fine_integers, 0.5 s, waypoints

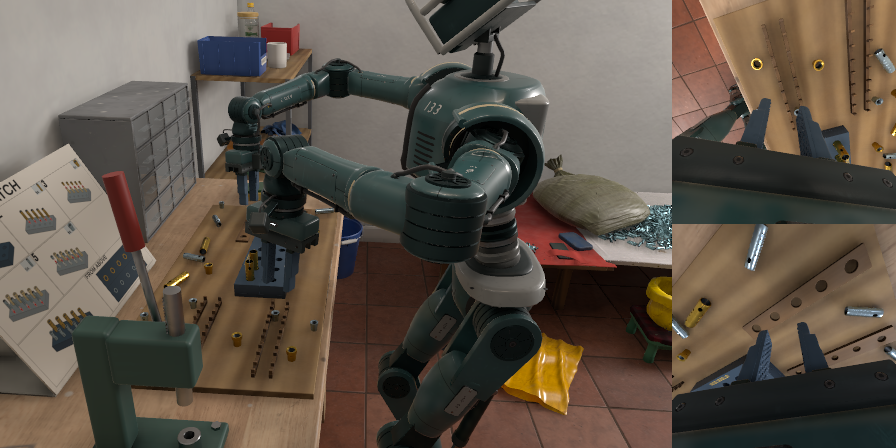R 515 -141 91, -2 12 -99, -40 -91 -10, 32. L 375 303 136, 7 3 -100, 87 -48 4, 32. Base. Camera 252 1066 598, 4 -90 -42, -100 -5 3
51490,-14090,9127,-29676,6116,699,3172,37470,30273,13628,26997,15915,1164,3169,0,0,0

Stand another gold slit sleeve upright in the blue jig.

58476,-4363,6891,-23355,19081,1932,3172,36730,33689,13362,26624,16681,-134,3169,2,4,1
